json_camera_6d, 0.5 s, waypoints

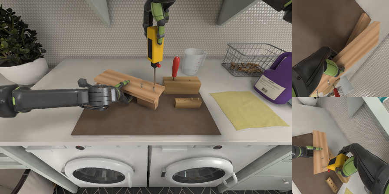R 27 -189 390, 4 75 66, -41 -59 69, 36, tips 11 20 124, 24 70 125, 7 72 125, -10 43 56, -22 42 51. L -92 -60 589, 42 -61 67, 18 -66 -73, 12, tips 13 -32 124, 18 -60 125, 4 -59 124, -13 -55 121, -27 -57 109. Base. Head 0 41. Camera 438, 0 -75 -66
{"right": {"position": [0.027, -0.189, 0.390], "rotation": [-0.911, 0.297, -0.286, -0.411, -0.591, 0.695], "gripper": 0.036, "thumb": [0.011, 0.020, 0.124], "index": [0.024, 0.070, 0.125], "middle": [0.007, 0.072, 0.125], "ring": [-0.010, 0.043, 0.056], "little": [-0.022, 0.042, 0.051]}, "left": {"position": [-0.092, -0.060, 0.589], "rotation": [-0.889, -0.427, 0.167, 0.182, -0.663, -0.726], "gripper": 0.012, "thumb": [0.013, -0.032, 0.124], "index": [0.018, -0.060, 0.125], "middle": [0.004, -0.059, 0.124], "ring": [-0.013, -0.055, 0.121], "little": [-0.027, -0.057, 0.109]}, "base": [0.000, 0.000, 0.000], "head": [-0.001, 0.719]}

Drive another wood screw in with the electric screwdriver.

{"right": {"position": [0.027, -0.188, 0.390], "rotation": [-0.911, 0.298, -0.285, -0.410, -0.589, 0.696], "gripper": 0.020, "thumb": [0.016, 0.058, 0.111], "index": [0.022, 0.052, 0.120], "middle": [0.006, 0.053, 0.118], "ring": [-0.011, 0.043, 0.056], "little": [-0.022, 0.042, 0.051]}, "left": {"position": [-0.091, -0.060, 0.588], "rotation": [-0.888, -0.429, 0.164, 0.185, -0.660, -0.728], "gripper": 0.000, "thumb": [0.013, -0.056, 0.115], "index": [0.020, -0.040, 0.117], "middle": [0.004, -0.054, 0.122], "ring": [-0.012, -0.053, 0.120], "little": [-0.027, -0.056, 0.109]}, "base": [0.000, 0.000, 0.000], "head": [-0.004, 0.719]}
